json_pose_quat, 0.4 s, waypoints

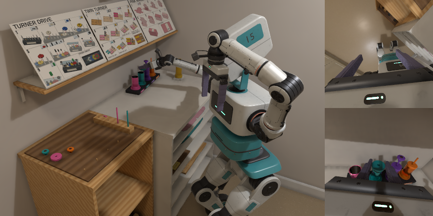R 324 -841 163, 52 -76 -39, -82 -57 1, 50. L 275 133 351, 0 0 -100, 0 -100 0, 128. Base. Camera 789 1044 876, -27 -83 -48, -95 31 0
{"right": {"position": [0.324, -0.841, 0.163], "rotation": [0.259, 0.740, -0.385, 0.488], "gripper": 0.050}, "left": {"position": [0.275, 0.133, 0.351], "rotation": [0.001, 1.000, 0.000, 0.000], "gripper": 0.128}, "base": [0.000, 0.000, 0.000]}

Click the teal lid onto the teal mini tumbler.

{"right": {"position": [0.328, -0.847, 0.154], "gripper": 0.039}, "left": {"position": [0.274, 0.133, 0.351]}}
